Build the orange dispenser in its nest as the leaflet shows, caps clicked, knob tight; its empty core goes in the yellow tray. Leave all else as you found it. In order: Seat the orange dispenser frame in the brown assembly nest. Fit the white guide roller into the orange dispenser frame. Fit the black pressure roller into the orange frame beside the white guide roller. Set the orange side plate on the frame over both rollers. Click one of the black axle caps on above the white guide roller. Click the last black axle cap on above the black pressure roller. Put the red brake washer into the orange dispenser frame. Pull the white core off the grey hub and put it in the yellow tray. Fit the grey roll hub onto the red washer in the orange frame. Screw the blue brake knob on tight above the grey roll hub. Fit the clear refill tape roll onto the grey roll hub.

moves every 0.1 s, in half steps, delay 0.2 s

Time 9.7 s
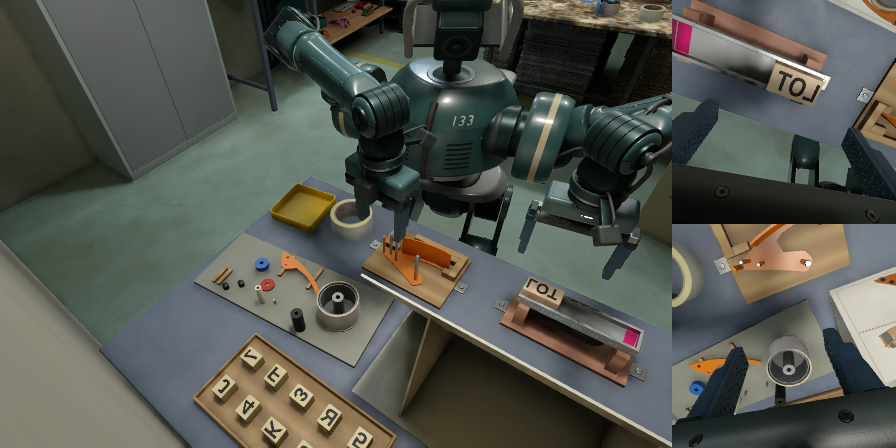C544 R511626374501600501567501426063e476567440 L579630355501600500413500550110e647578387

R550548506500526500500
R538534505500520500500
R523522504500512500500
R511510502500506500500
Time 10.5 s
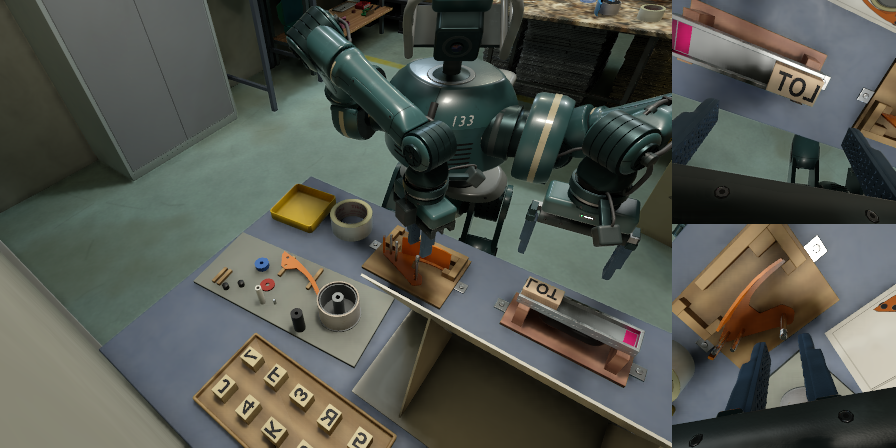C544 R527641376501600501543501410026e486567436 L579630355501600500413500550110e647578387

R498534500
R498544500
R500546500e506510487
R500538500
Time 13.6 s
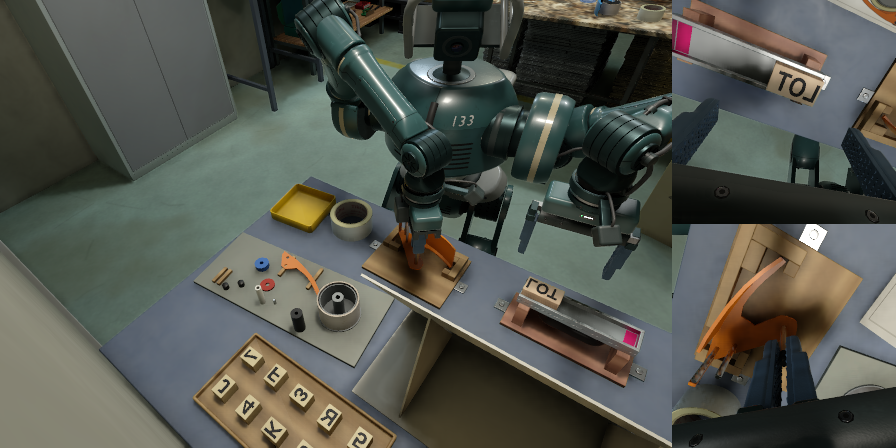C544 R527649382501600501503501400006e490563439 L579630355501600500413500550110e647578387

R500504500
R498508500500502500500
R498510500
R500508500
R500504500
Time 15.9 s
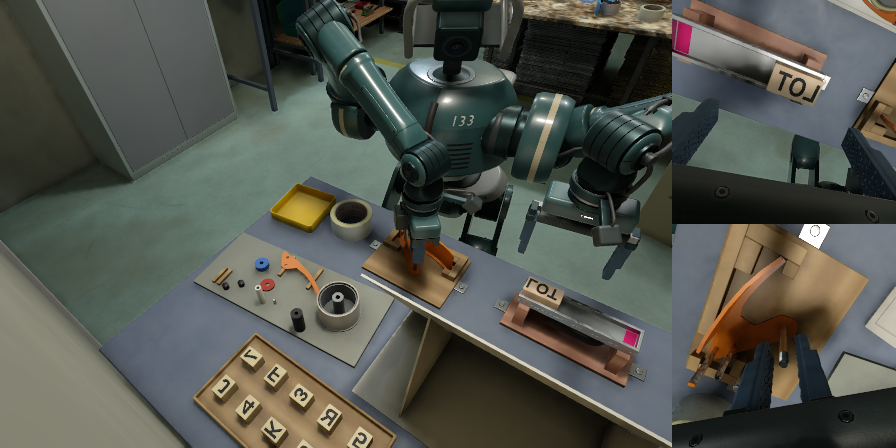C544 R527653382500600501503501400020e490564438 L579630355501600500413500550110e647578387

R485414499500506500500e492478530
R451442491500518500500e483486526
R417486484500530500503e460502512
R400514481502536500500e439518502
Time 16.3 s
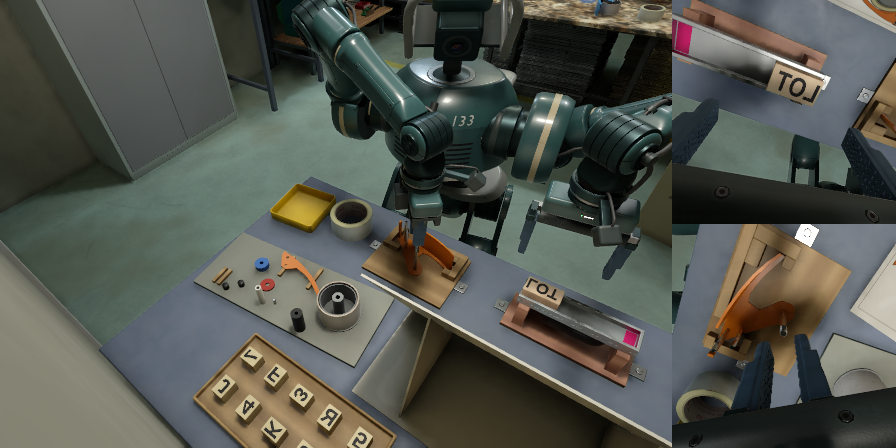C544 R525637382500600501499501400020e487560444 L579629355500600500413500550110e647578387

R398518479500538500500e432524497
R400518481500536500500e426532496
R398518481500538500500e424540497
R398520481500538502500e431544499
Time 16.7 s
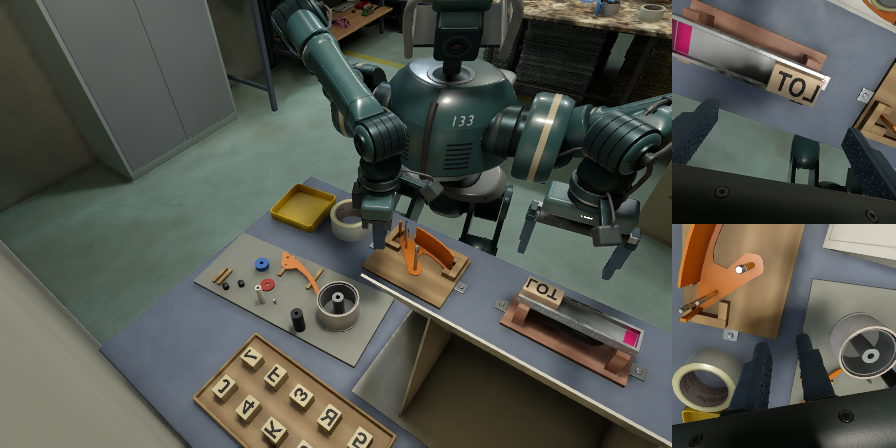C544 R504639378500600501473501404023e473565444 L579629355500600500413500550110e647578387

R400518481500536502500e435548499
R400518481500536500500e443546499
R398518479500538500500e451542499
R398518479500538502500e459542498
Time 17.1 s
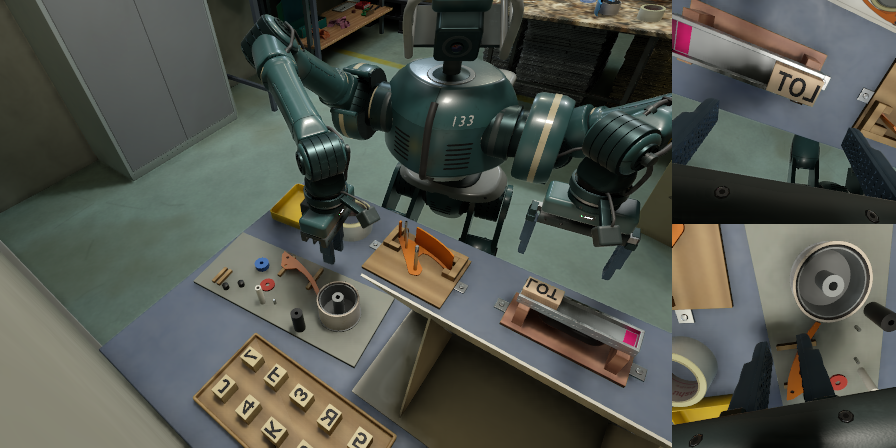C544 R485642374500600502451502413023e462573444 L579630355500600500413500550110e647578387

R400518481500536502500e465542497
R411516483498532502500e469542496
R422514487498528500500e477532496
R445510490500522500500
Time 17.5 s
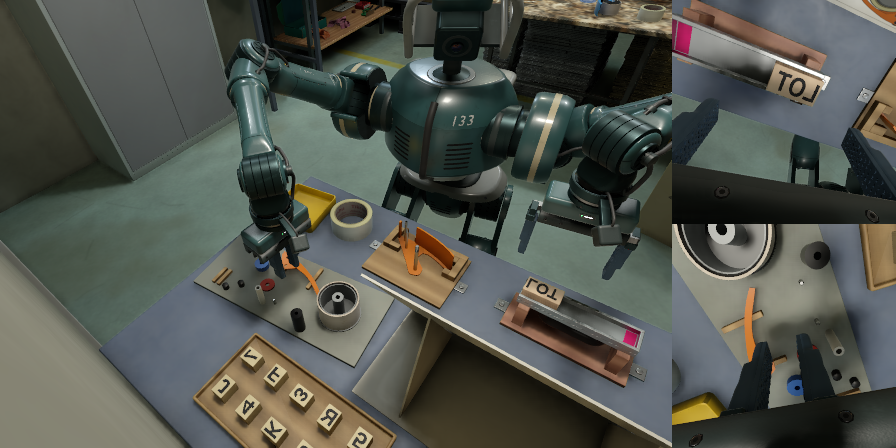C544 R461647370501600502427502432023e451584443 L579630355500600500413500550110e647578387

R466506492500514502500
R485502495
hold
hold
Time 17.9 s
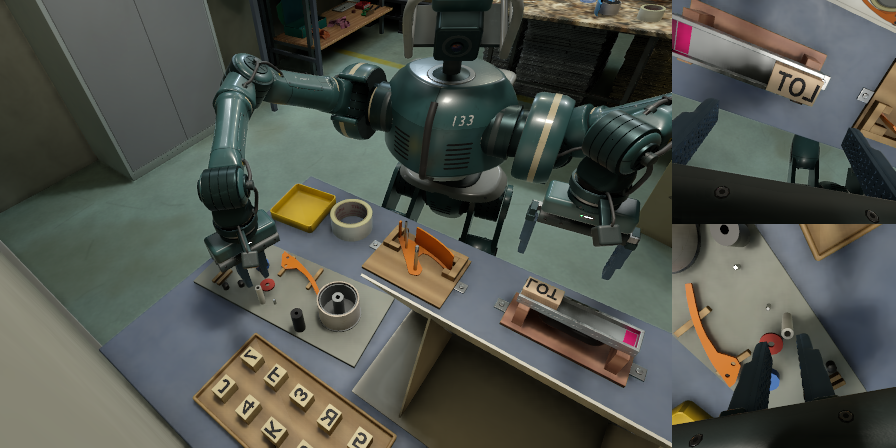C544 R450649368500600502418501443023e449587442 L579630355500600500413500550110e647578387

R500500500
R500504500
R503520495
R509536492
R507540493500500498500
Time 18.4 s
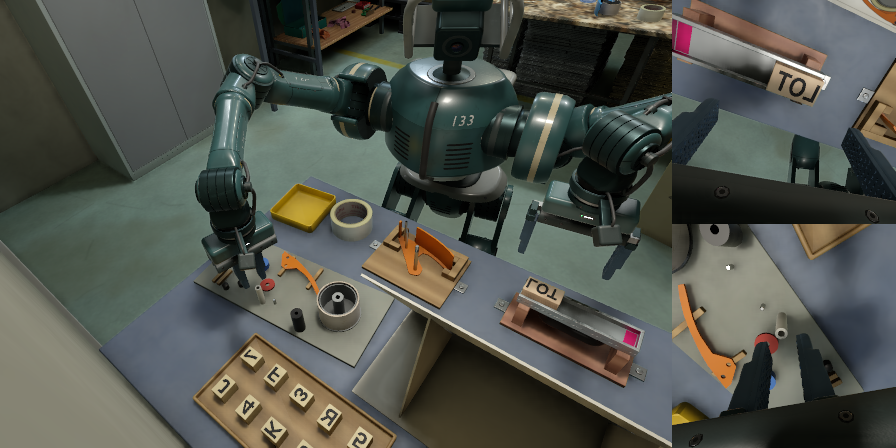C544 R450650368500600501418501443023e449588442 L579630355501600500413500550110e647578387

R504534497e487526496
R500518500e486522501
hold
R500500500
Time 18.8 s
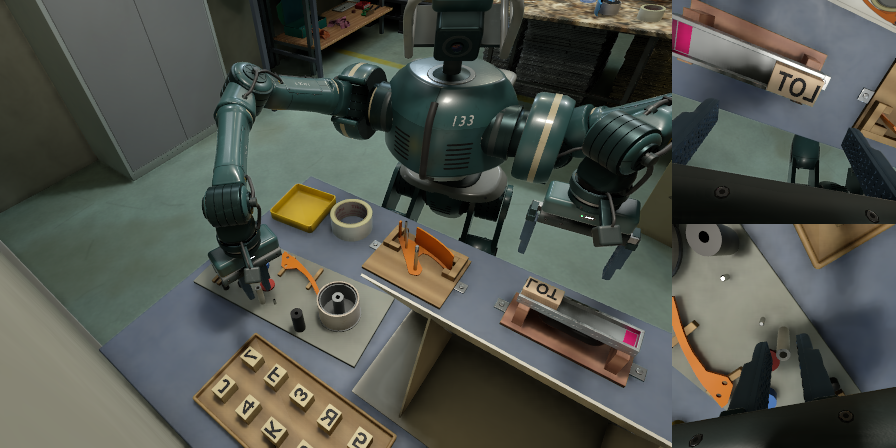C544 R451657367501600501418501443023e447593441 L579630355501600500413500550110e647578387

hold
R500502500500500500485
R500500500
hold
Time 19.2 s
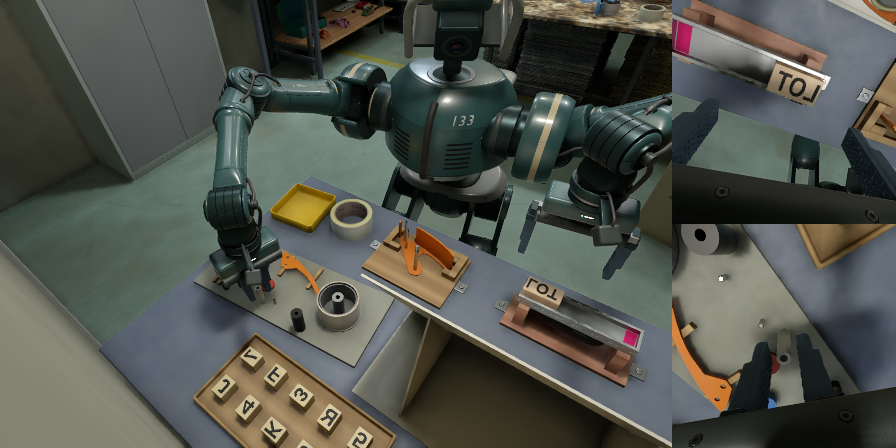C544 R451657367501600501418501443023e447593441 L579630355501600500413500550110e647578387

hold
hold
R500500500500500500497
R500500500500500500497
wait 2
R500476500
R505452503
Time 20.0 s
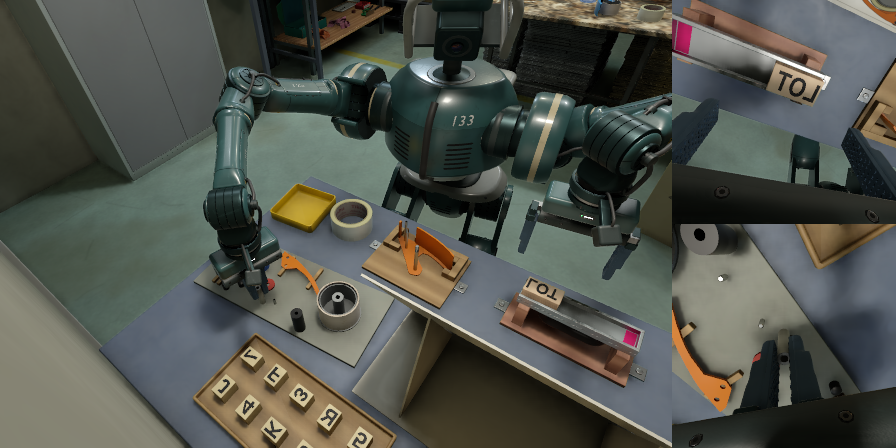C544 R451657367501600501418501442011e447593441 L579630355501600500413500550110e647578387

R533444514
R562454526
R585468536
R594482541500502500500e512462520
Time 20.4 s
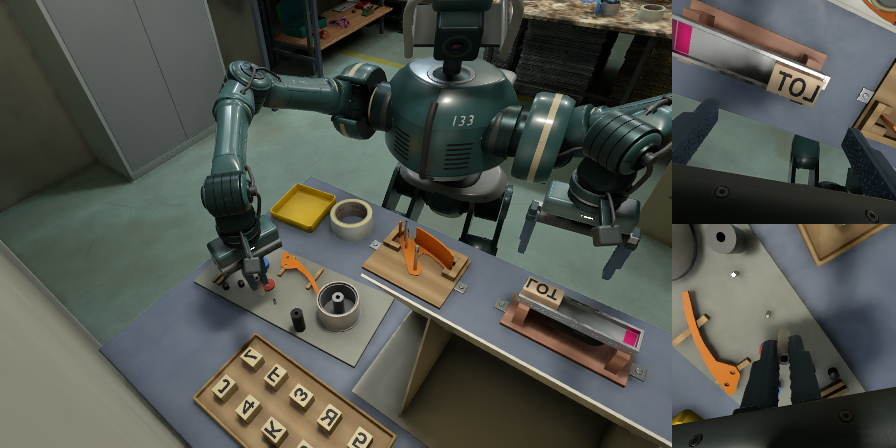C544 R456648369501600501418501442011e448587444 L579630355501600500413500550110e647578387

R598490542e516464517
R598490542e519468513
R598490544e522470508
R598490544e525470503
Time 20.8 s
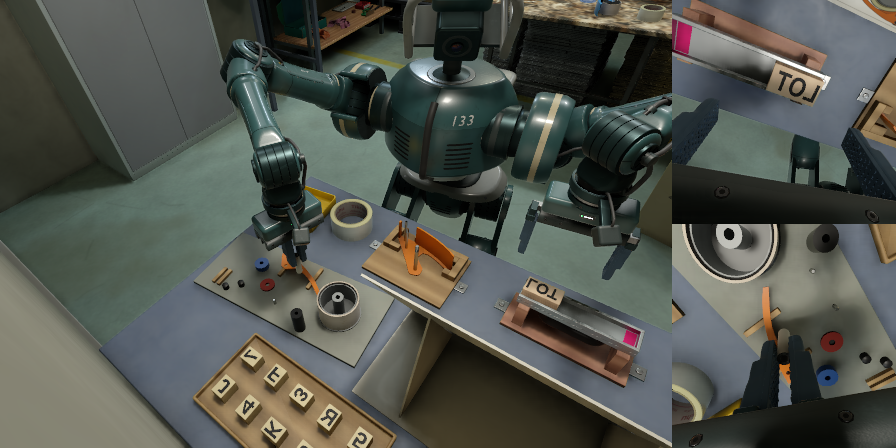C544 R473645376500600501418500443011e450581447 L579630355501600500413500550110e647578387

R600490543e528470499
R600490543502502500500e534470497
R600490543e540472494
R596490542e542474494
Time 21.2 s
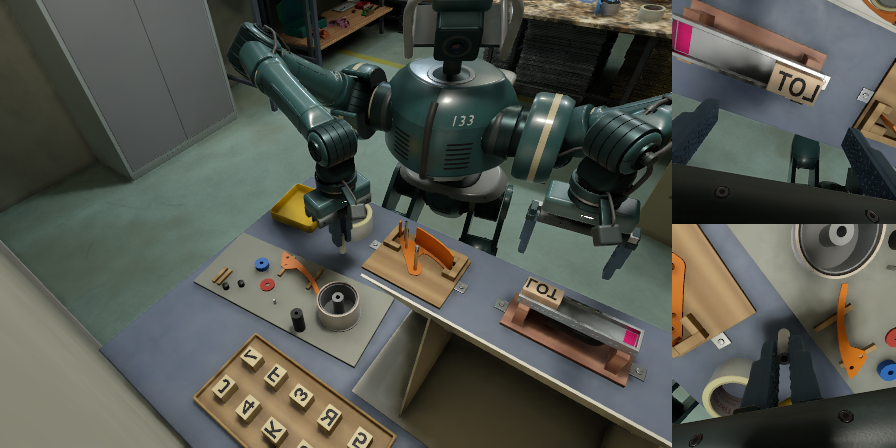C544 R497642386500600501418500443011e458573448 L579629355501600500413500550110e647578387

R589490537500500498500e540474494
R578492534
R556494524
R536496515
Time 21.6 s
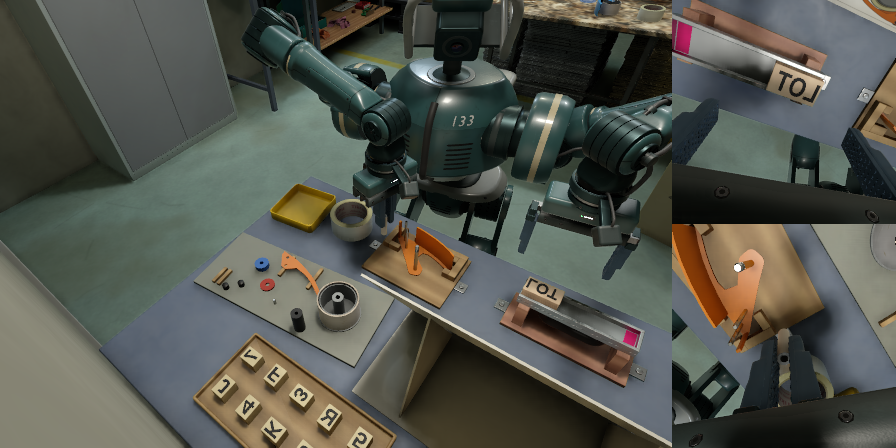C544 R517640395500600501417501444011e466567446 L579629355501600500413500550110e647578387

R516498507
R505500503
hold
hold
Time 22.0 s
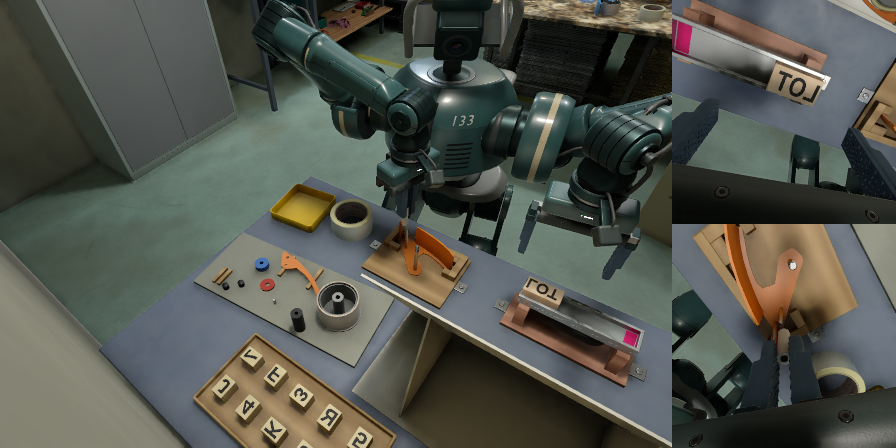C544 R523639398500600501417501444011e469566446 L579630355501600500413500550110e647578387

R505506495
R511514492
R509518492
R502518498
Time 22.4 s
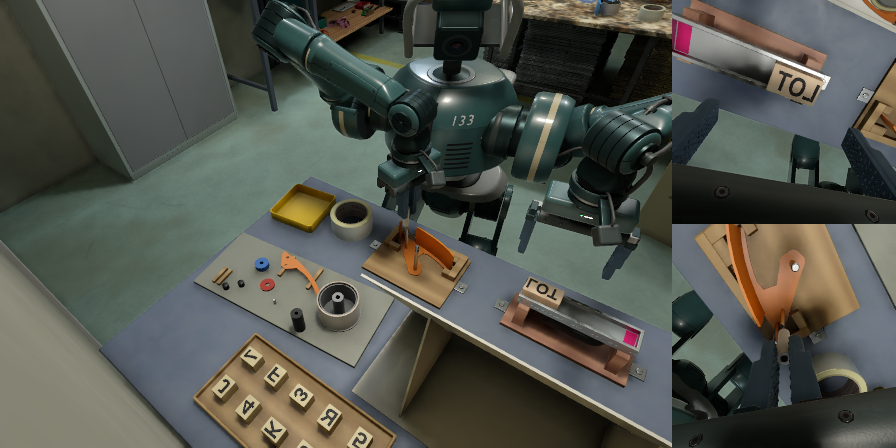C544 R524641397500600501417501444011e470566445 L579630355501600500413500550110e647578387

hold
R500504500
hold
hold
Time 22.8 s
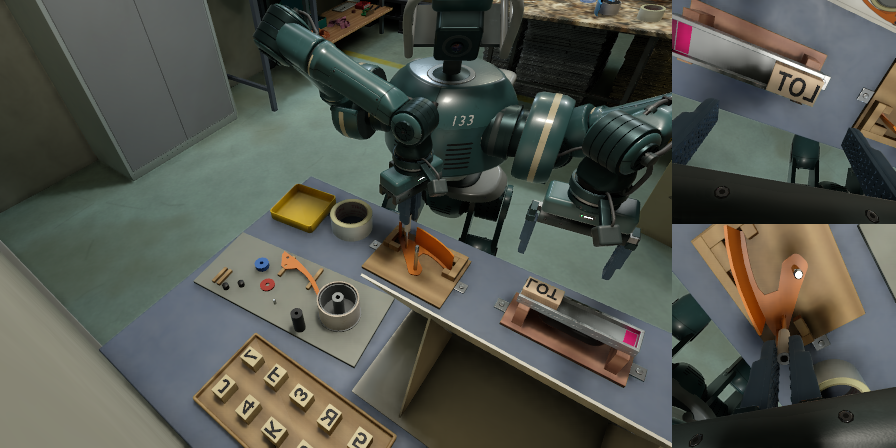C544 R525643397500600501417501444011e470567443 L579630355501600500413500550110e647578387

R500514500
R500530500
R500540500
R500542500
R500540500
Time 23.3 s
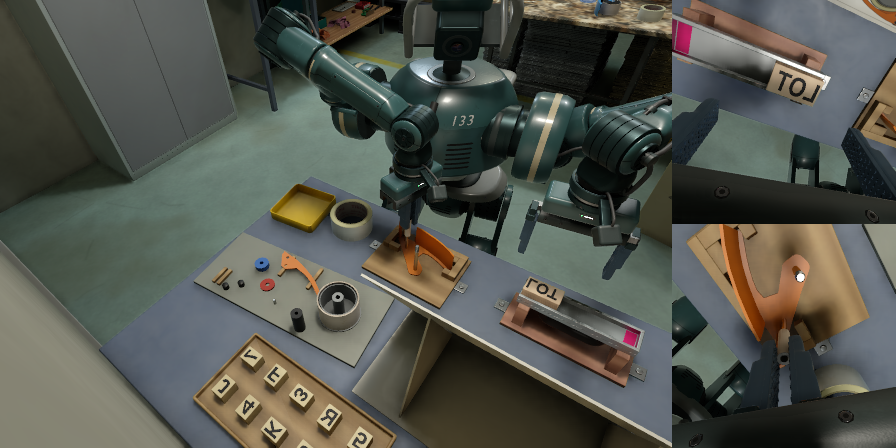C544 R525649397500600501417501444011e470569442 L579630355501600500413500550110e647578387

R500534500
R500524500e507504493
R500518500e505500497
hold
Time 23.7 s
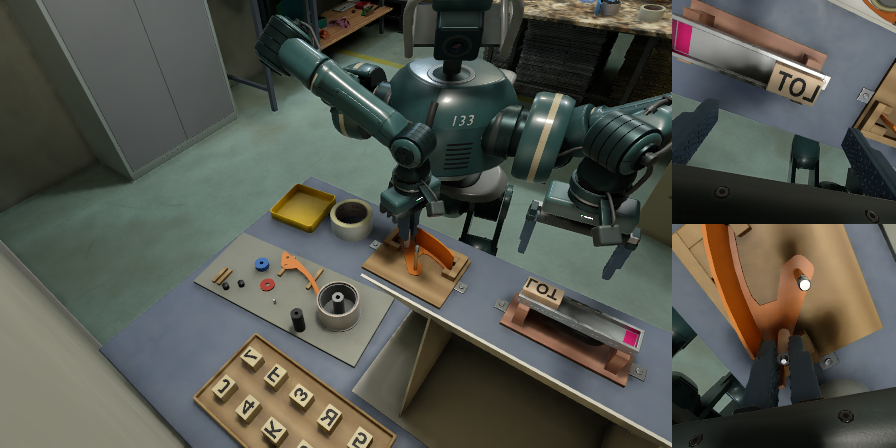C544 R525656397500600501417501444011e471571439 L579630355501600500413500550110e647578387

R500504500500500500497
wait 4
R500504500502500500507
hold
hold
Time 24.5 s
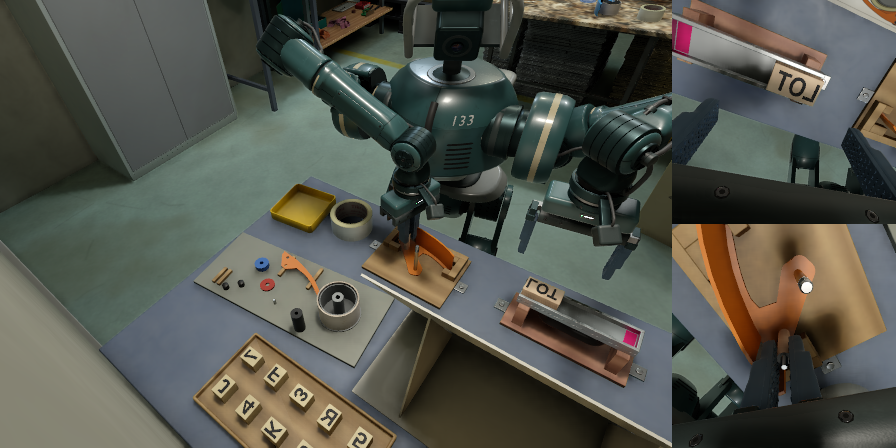C544 R525657397500600501417501444011e471570439 L579630355501600500413500550110e647578387

hold
hold
hold
R500476500
R498448500
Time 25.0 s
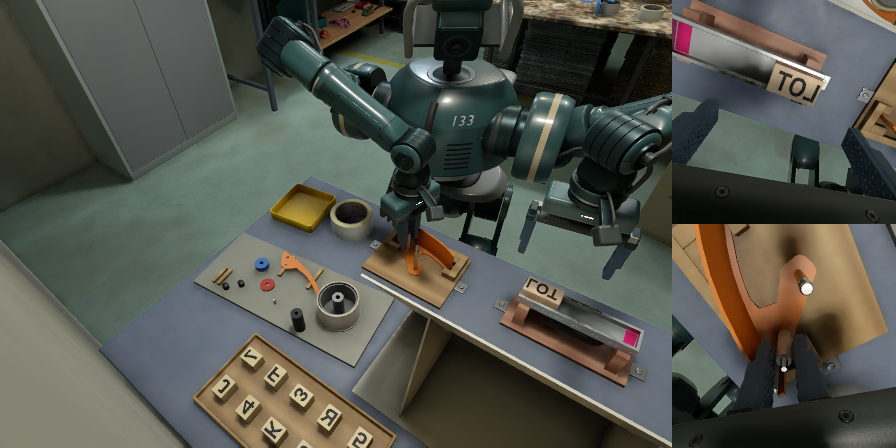C544 R525657397501600502417501444017e471571438 L579630355501600500413500550110e647578387

R495420497
R488412490
R461444469500504500500
R432484446500506500516e478514500
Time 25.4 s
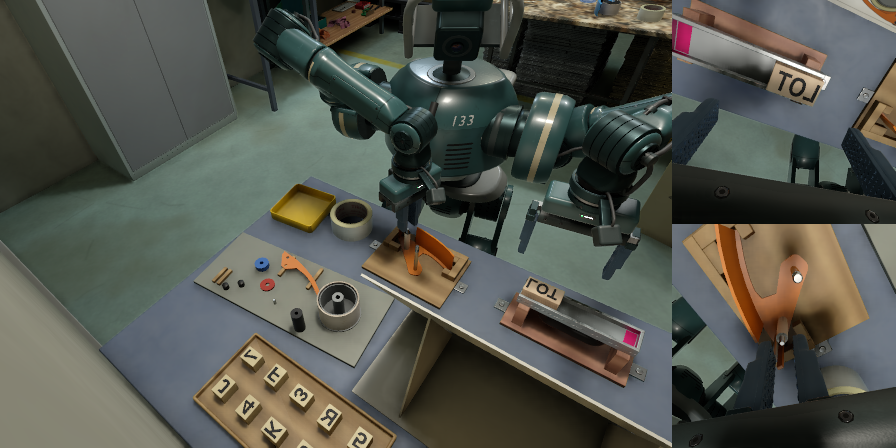C544 R524642396501600502417501444017e469568443 L579630355501600500413500550110e647578387

R417510433500506500500
R415516433500506500500
R415516433500508502500
R413516432500508502500
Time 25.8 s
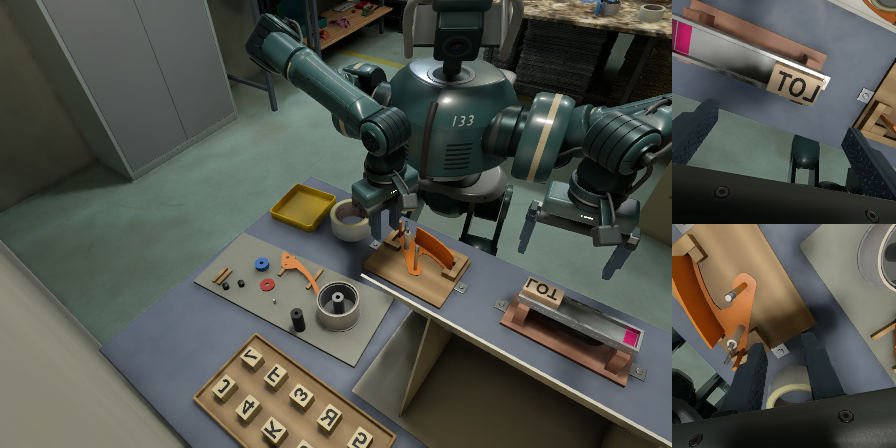C544 R508642383501600502415502448033e464572442 L579630355501600500413500550110e647578387

R417516433498508500500
R415516433498508500500e493532475
R415516433498506502500e500534471
R420516434500506502500e505538464
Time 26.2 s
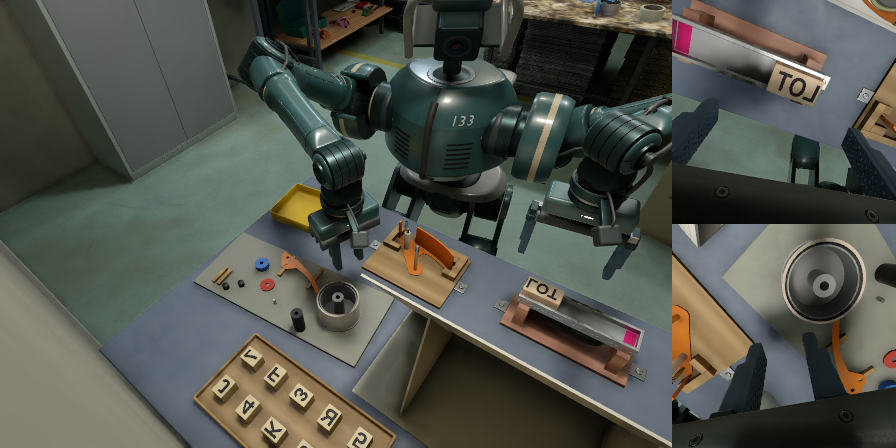C544 R490645369501600502412502453033e461580437 L579630355501600500413500550110e647578387

R425514439500506500500e507540464
R437512447498506500500
R453510460
R471506475
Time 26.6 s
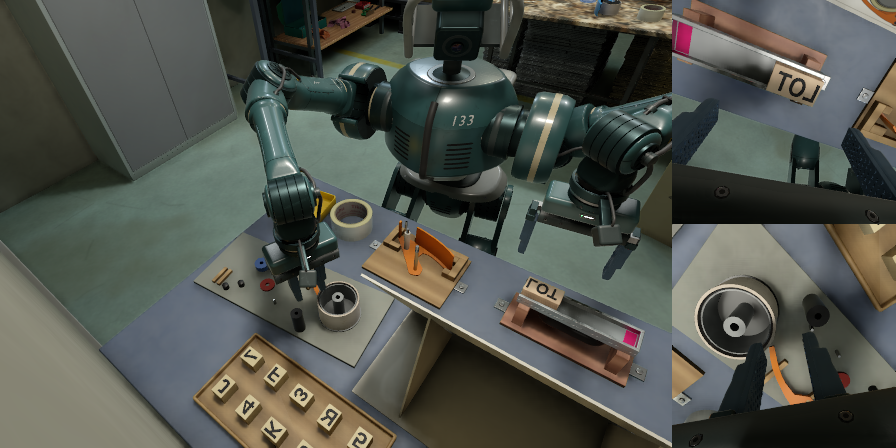C544 R473648356501600502410502457033e462589429 L579630355501600500413500550110e647578387

R486502489
R495500497500502500500
hold
hold
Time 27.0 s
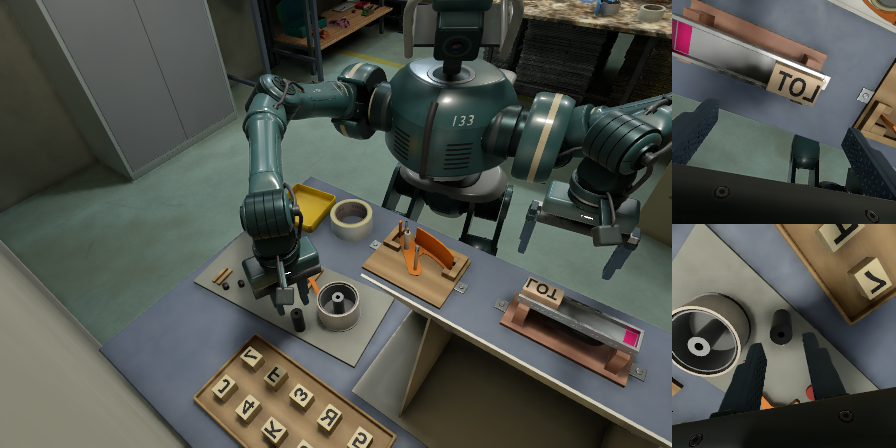C544 R469649353501600501409501458033e463592427 L579630355501600500413500550110e647578387

hold
hold
R503520495
R507538493
R505544495
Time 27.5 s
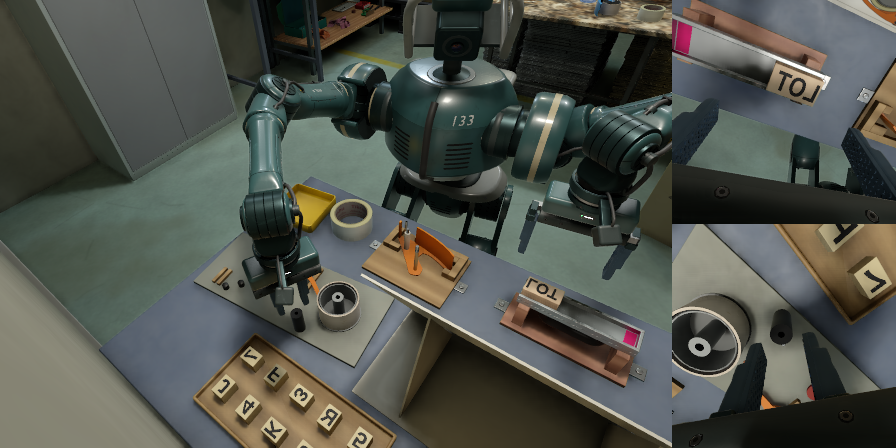C544 R470650352501600501409501458033e463592427 L579630355501600500413500550110e647578387

R502532498
R500518500
hold
hold
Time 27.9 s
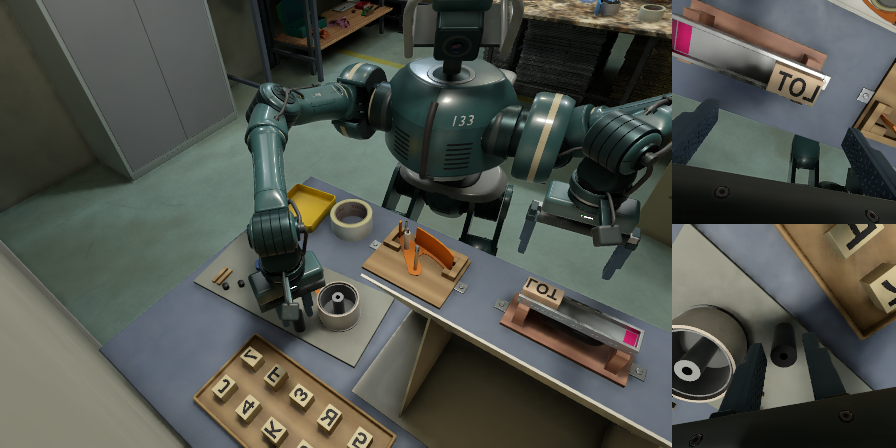C544 R470657352501600501409501458033e463595425 L579630355501600500413500550110e647578387

R500500500500500500483
hold
hold
hold
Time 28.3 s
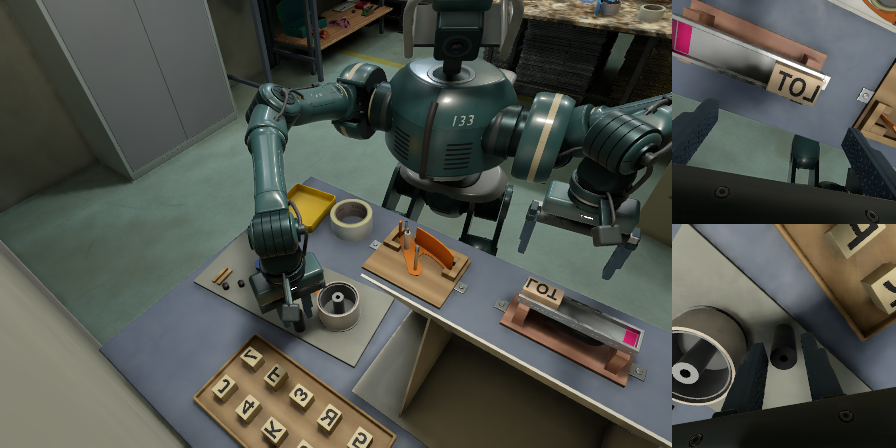C544 R470657352501600501409501458022e463595425 L579630355501600500413500550110e647578387

hold
R500500500500500500494
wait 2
R500478500
R502450502
R510422508
R518414519
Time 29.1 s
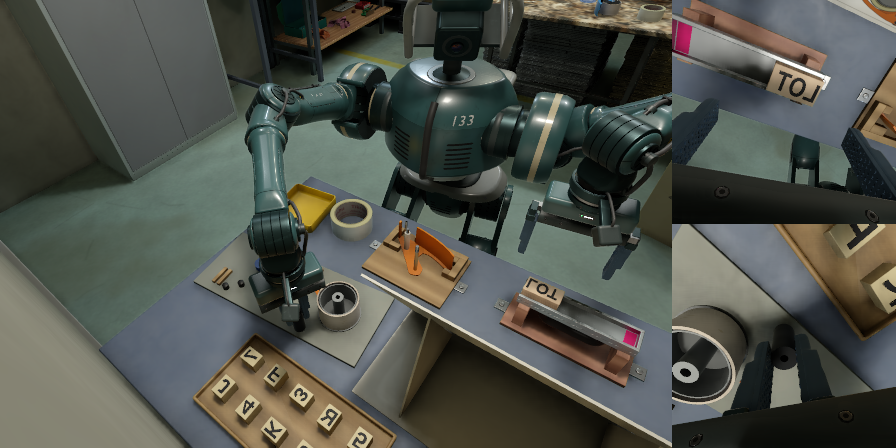C544 R470654352501600501409501458020e463593426 L579630355501600500413500550110e647578387

R540432539
R561462559e491442547
R571486572500502500500
R574498575
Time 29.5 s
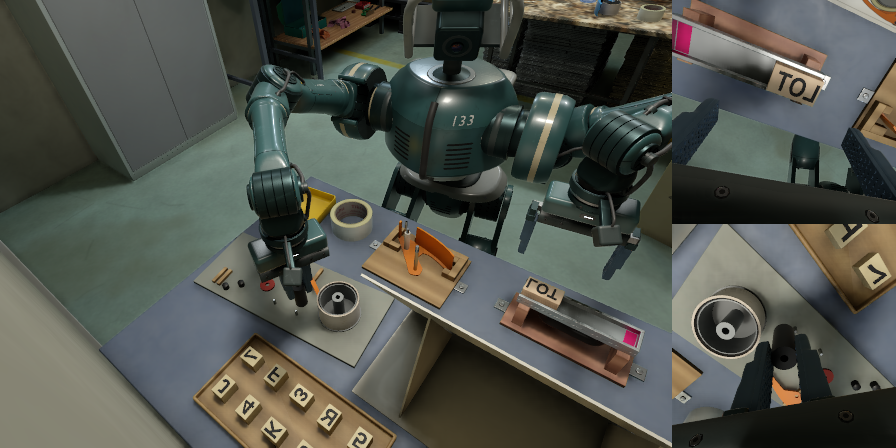C544 R477639358501600501409501458020e463583433 L579630355501600500413500550110e647578387

R576504577502502500500
R576504575502502500500
R578502574
R578502574500502500500e512466530
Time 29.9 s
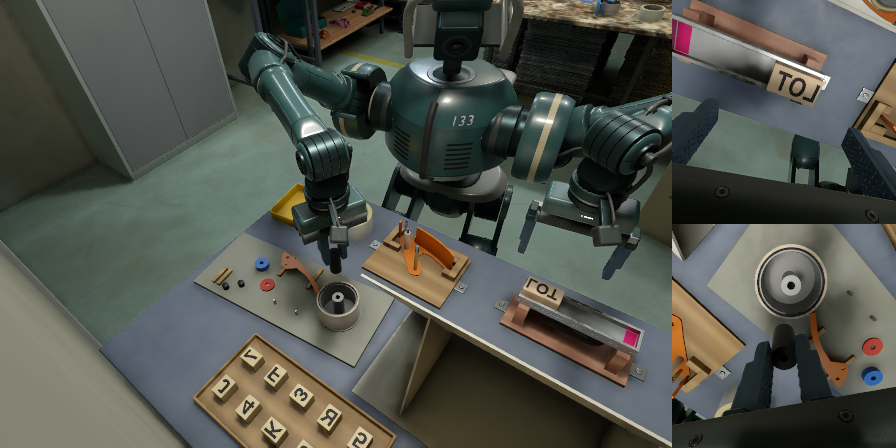C544 R493639374500600501408500460020e461574442 L579630355501600500413500550110e647578387

R576502575500504498500e518466529
R574504573e519470525
R566502566502502500500e520474518
R558502556e521478512
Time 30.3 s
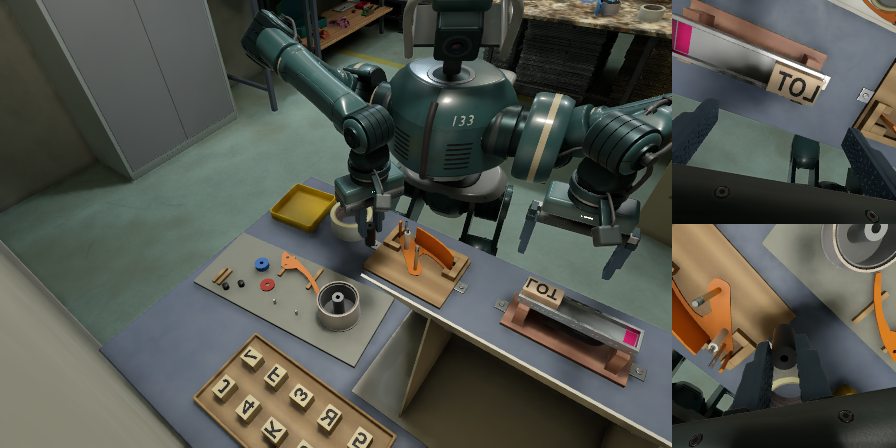C544 R509639390500600501408500462020e465567448 L579630355501600500413500550110e647578387

R543502541
R528502527
R513500514
hold
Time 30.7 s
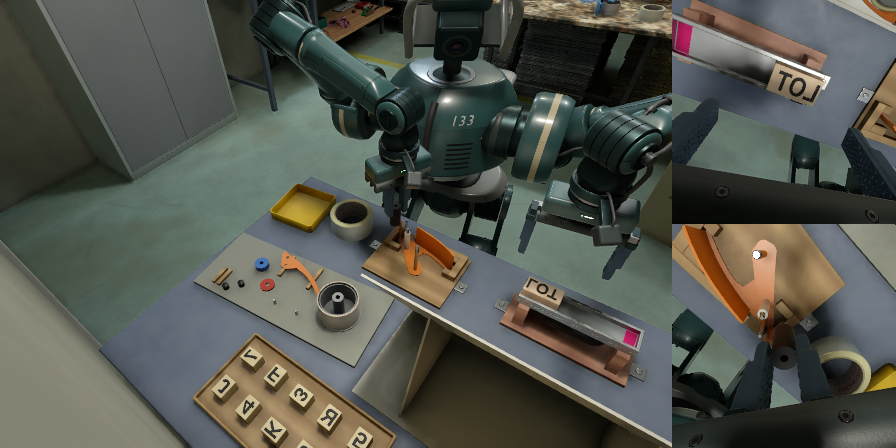C544 R520639400500600501407500462020e468564450 L579630355501600500413500550110e647578387

hold
hold
R512502500500502498500
R523504502
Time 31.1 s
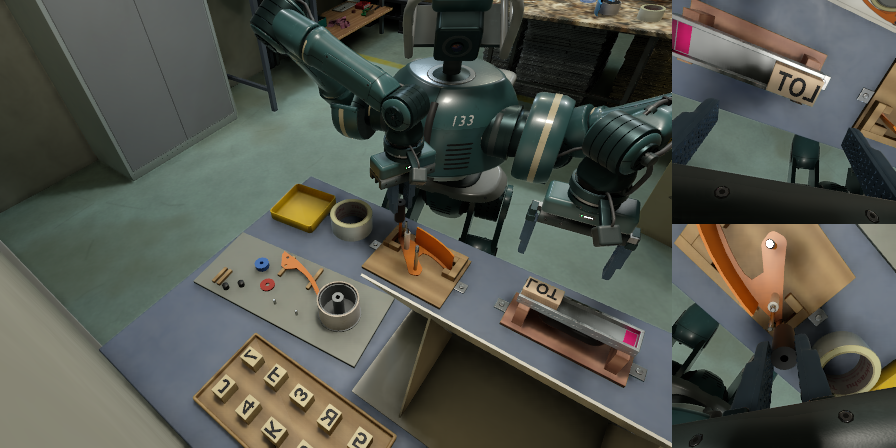C544 R521639401500600502407501462020e468564450 L579630355501600500413500550110e647578387

R521508502
R511514502
R504516501
R500514500
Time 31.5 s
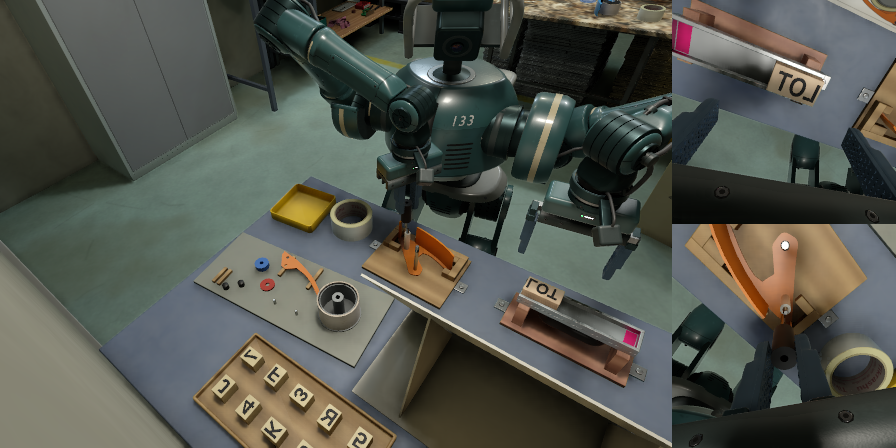C544 R525641402501600501407501463020e471564448 L579630355501600500413500550110e647578387

R500508500
R500504500
hold
hold
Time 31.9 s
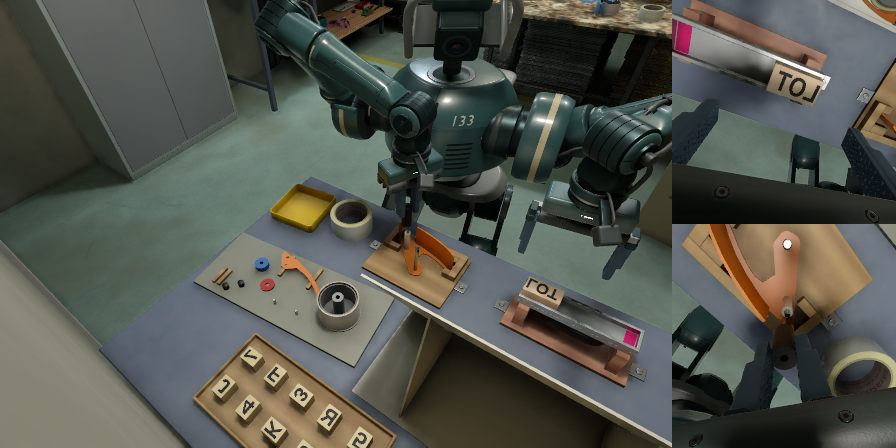C544 R525643402501600501407501463020e471564448 L579630355501600500413500550110e647578387

R500514500
R500530500
R500540500
R500542500
R500540500
